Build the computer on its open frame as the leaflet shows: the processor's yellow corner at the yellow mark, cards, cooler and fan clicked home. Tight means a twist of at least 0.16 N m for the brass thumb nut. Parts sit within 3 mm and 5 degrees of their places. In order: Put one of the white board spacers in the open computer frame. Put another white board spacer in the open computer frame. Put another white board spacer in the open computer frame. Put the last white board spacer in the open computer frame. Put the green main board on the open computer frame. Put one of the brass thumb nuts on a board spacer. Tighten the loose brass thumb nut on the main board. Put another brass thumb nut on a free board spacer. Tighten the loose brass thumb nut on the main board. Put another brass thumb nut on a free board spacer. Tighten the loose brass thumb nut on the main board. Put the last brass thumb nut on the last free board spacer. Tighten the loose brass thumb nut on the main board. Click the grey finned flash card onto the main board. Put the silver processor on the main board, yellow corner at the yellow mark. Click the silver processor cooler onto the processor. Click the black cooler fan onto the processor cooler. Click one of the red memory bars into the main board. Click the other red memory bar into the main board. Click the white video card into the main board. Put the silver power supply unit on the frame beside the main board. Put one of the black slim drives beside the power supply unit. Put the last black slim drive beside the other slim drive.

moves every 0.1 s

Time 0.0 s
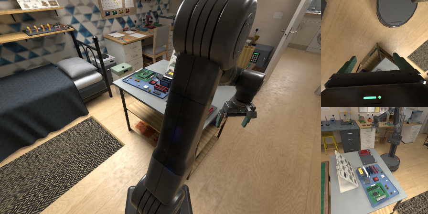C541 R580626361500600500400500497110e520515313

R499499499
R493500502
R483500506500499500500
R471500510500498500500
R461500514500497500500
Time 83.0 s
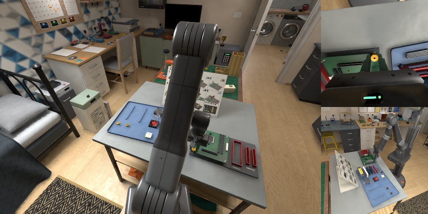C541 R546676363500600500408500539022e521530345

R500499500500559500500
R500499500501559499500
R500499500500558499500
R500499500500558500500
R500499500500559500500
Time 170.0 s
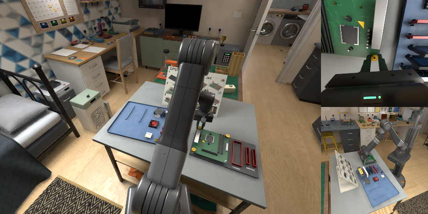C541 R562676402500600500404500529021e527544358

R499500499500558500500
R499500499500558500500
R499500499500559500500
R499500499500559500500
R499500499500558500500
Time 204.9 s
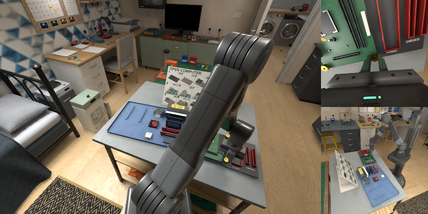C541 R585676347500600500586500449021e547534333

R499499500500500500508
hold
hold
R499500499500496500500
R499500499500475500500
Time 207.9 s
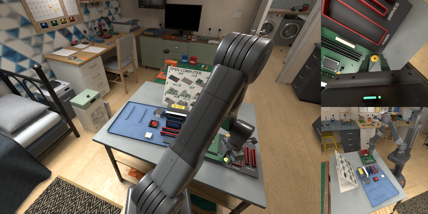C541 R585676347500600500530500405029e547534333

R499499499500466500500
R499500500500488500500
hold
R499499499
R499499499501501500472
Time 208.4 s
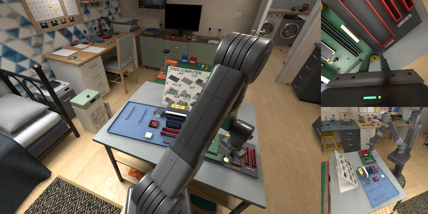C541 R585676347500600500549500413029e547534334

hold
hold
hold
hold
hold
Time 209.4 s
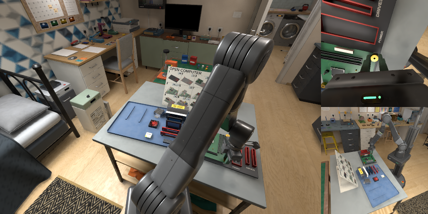C541 R585676347500600500492500400022e547534333

R499499500500558500500
R499499500500559500500
R499499500500559500500
R499499500500559500500
R499499500500558500500
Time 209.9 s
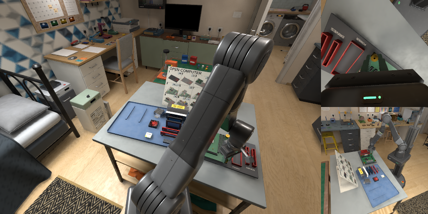C541 R585676347500600500404500473022e547534333

R499499500501558500500
R499499500501559500500
R500499500501559500500
R500499500500558500500
R500499500500558500500
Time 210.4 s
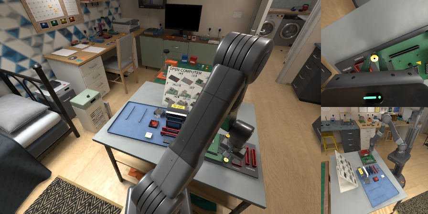C541 R585677347500600500432500574022e547534333

R500499500501559500500
R500499500501559500500
R500499500501559500500
R500499500501558500500
R500499500501558500500
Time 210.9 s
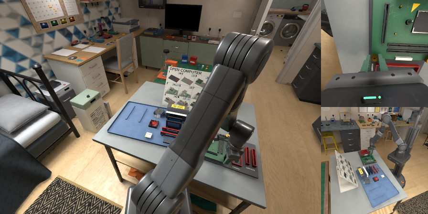C541 R585677347500600500536500593022e547534333

R500499500501559500500
R500499500501559500500
R500499500500558500500
R500499500500558499500
R500499500500559499500
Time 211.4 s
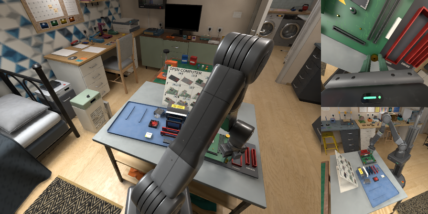C541 R585677347500600500598500521022e547534333

R500499500500559500500
R499499499500554500500
R499499499500534500500
hold
R499499500500502500500
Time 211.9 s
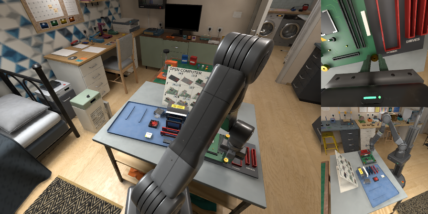C541 R585677347500600500586500448022e547534333

hold
hold
R500499499500500500510
R500499499500500500506
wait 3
R499499500
R498499500500496499500
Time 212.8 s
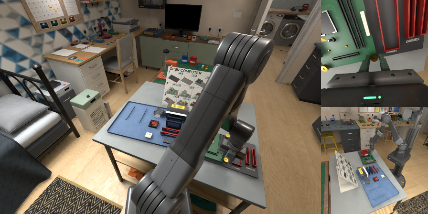C541 R585677347500600500586500448028e547534333

R499499500501475499500
R499500499500453500500
R499500499500444500500
R499499499500442500500
R499499499500441500500
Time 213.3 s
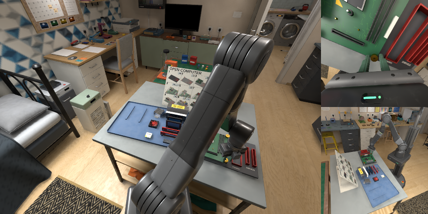C541 R585676347500600500597500526028e547534333

R499499499500441500500
R499500500500442500500
R499500500500442500500
R499499500500441499500
R500499499500441499500
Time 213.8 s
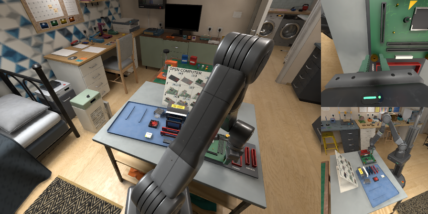C541 R585677347500600501520499598028e547534333

R499499499500442500500
R499500499499442500500
R499499500500441500500
R499499500500441500500
R500499499500442499500
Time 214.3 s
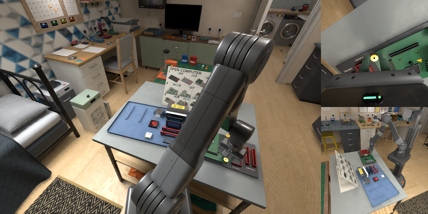C541 R585676347500600501428499570028e547534333

R499500499500442499500
R499500500500442500500
R499499500500441500500
R500499499500441500500
R499499499500442499500
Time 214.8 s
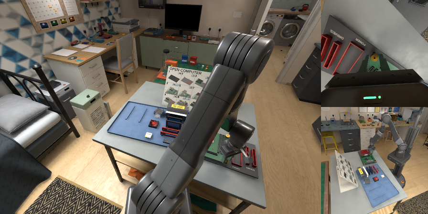C541 R585676347500600500410500457028e547534333

R499500500500442499500
R499499500500442500500
R499499499500441500500
R500499499500441499500
R500499499500442499500
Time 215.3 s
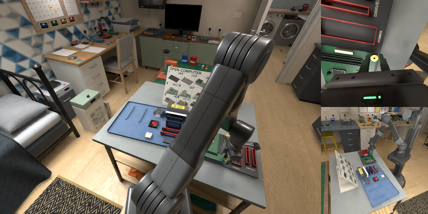C541 R585676347500600500487500401028e547534333

R499500500500446500500
R499500500500466500500
R499499500500488500500
R499499499
hold
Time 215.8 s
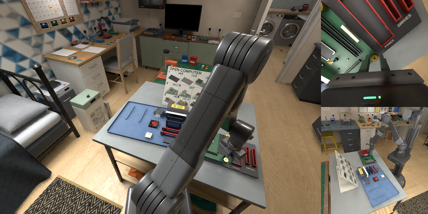C541 R585676347500600500549500413028e547534333

hold
hold
R499499500500500500472
hold
hold
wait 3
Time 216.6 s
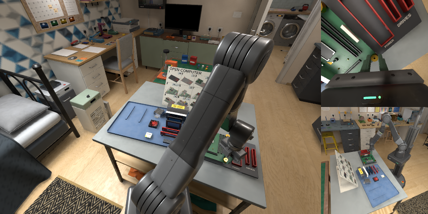C541 R585676347500600500548500412022e547534333

R499500499500513500500
R499500499500537500500
R499500499500553500500
R499500500500557500500
R499500500500558500500
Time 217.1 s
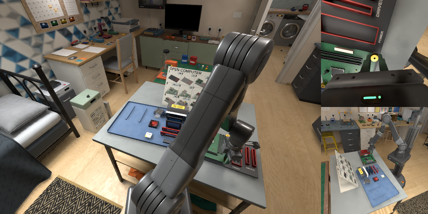C541 R585676347500600500482500402022e547534333

R499500500500559500500
R499500500500559500500
R499500500500559500500
R499500500500558500500
R499500500500558500500
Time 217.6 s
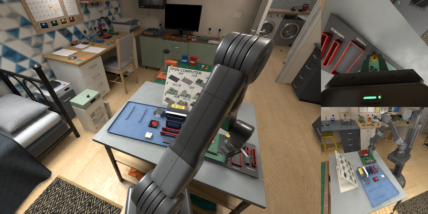C541 R585677347500600500404500473022e547534333

R499500500500559500500
R500500500500559500500
R500500500500558500500
R500500500500558500500
R500500500500559500500
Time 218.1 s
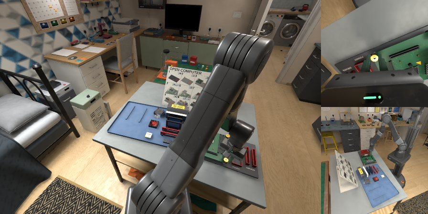C541 R585677347500600500432500574022e547534334

R500500500500559500500
R500500500500558499500
R500500500500558499500
R500500500501559500500
R500500500501559500500
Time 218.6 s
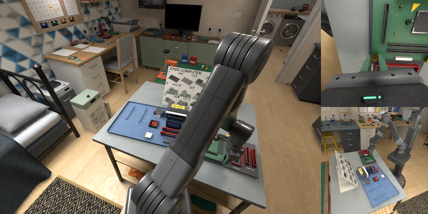C541 R585677347500600500536500593022e547534333

R500500500500559500500
R500500499500558499500
R500500499500558499500
R500500499500559500500
R500500499500559500500
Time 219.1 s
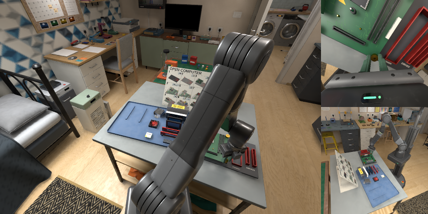C541 R585677347500600500598500520022e547534333

R499500499500558500500
R499500499500545500500
R499500499500522500500
hold
hold
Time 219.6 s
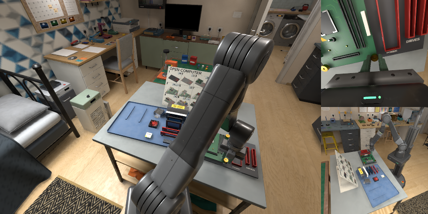C541 R585677347500600500586500448022e547534333

R499500499500500500510
R499500499500500500506
hold
hold
R500499500500496500500
R500499500500475500500
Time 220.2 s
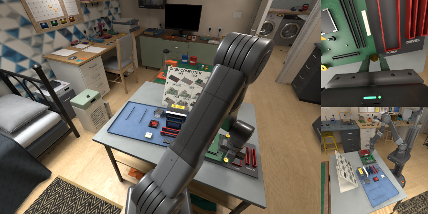C541 R585677347500600500589500455028e547534333

R499499500500453499500
R499499500500444499500
R499499499500442500500
R499500499500441500500
R499500499500441500500
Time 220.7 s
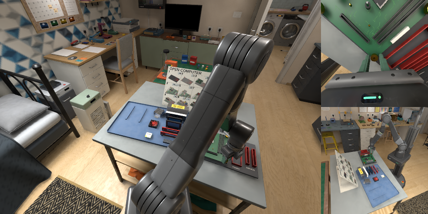C541 R585677347501600500583499556028e547534333

R499499500500442500500
R499499500500442500500
R499499499500441500500
R499499499500441500500
R500499500500442500500
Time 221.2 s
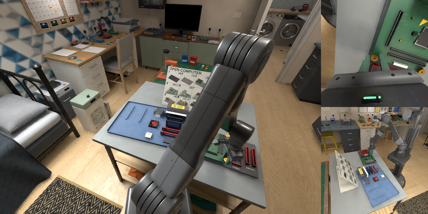C541 R585677347500600501498499600028e547534333

R500500500500442499500
R499500499500442499500
R499499499499442500500
R499499500499441500500
R499500500500441500500
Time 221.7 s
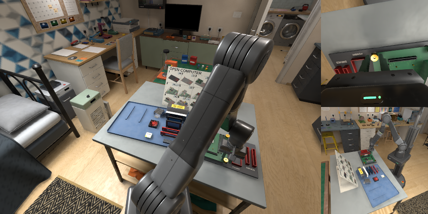C541 R585677347500600500410500543028e547534334

R499500499500442500500
R500499499500442500500
R499499500500441500500
R499499500500441500500
R499499499500442499500
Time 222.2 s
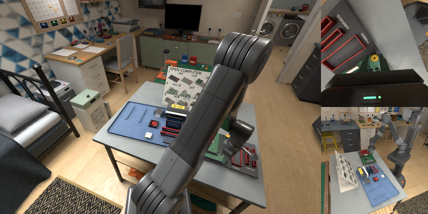C541 R585677347500600500429500430028e547534334

R500499499501442499500
R499500500500441500500
R499500500500441500500
R499499500500442500500
R499499499500446500500
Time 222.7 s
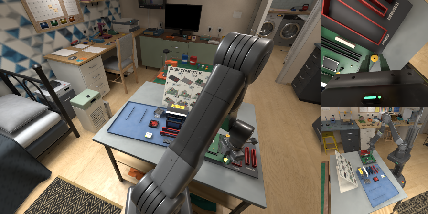C541 R585677347500600500530500405028e547534333

R499499499500466500500
R499500499500488500500
hold
hold
R500499500500500500472
hold
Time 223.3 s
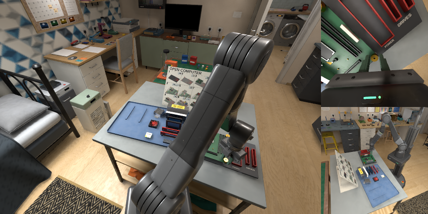C541 R585677347500600500549500413028e547534334

hold
hold
hold
hold
R499499499500504499500
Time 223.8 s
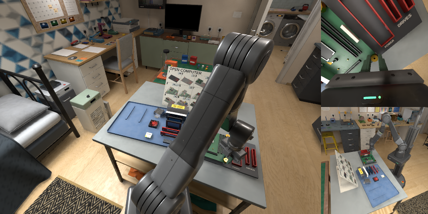C541 R585677347500600500549500413021e547534334

R499499499500525500500
R499499499500547500500
R499499499500556500500
R499499500500558500500
R499499500500559500500
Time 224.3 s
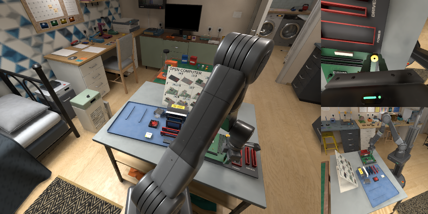C541 R585677347500600500471500404021e547534334

R499499500500559500500
R499499500500558500500
R499499500500558500500
R499499500500559500500
R499499500500559500500
